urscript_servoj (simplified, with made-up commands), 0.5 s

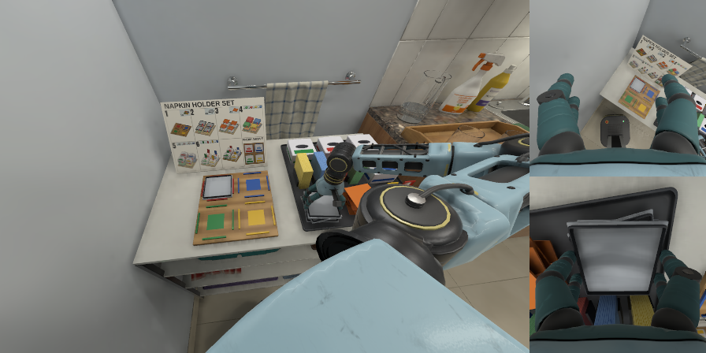R joints 77 118 -107 130 75 -65 -33, 238 -449 51, 0 0 -100, 67 74 0, 107, tips 19 -61 131, 19 62 131, -19 62 131, -19 -62 131. L joints 164 -5 -122 32 -41 100 -56, 445 30 709, 64 -7 -77, -4 -100 6, 112, tips 19 66 131, 19 -66 131, -19 -66 131, -19 66 131. Torso joints 705. Base. Head -41 49. Camera 110 -54 603, 49 -43 -75, -66 -75 0
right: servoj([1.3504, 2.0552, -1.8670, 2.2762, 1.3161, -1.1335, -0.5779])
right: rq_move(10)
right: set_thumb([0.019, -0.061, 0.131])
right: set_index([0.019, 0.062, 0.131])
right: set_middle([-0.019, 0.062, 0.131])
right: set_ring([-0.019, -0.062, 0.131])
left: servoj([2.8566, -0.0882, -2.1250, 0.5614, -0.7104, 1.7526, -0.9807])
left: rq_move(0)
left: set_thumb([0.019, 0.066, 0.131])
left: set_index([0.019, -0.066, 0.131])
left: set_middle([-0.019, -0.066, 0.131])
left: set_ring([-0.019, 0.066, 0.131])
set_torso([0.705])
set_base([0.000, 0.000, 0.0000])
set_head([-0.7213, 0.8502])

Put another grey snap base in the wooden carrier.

right: servoj([1.4183, 1.9908, -1.7787, 2.3690, 1.3616, -1.2863, -0.4543])
right: rq_move(46)
right: set_thumb([0.019, -0.050, 0.133])
right: set_index([0.019, 0.045, 0.134])
right: set_middle([-0.019, 0.046, 0.134])
right: set_ring([-0.019, -0.046, 0.135])
left: servoj([2.8534, -0.0906, -2.1258, 0.5530, -0.7110, 1.7554, -0.9845])
set_base([0.000, 0.000, 0.0006])
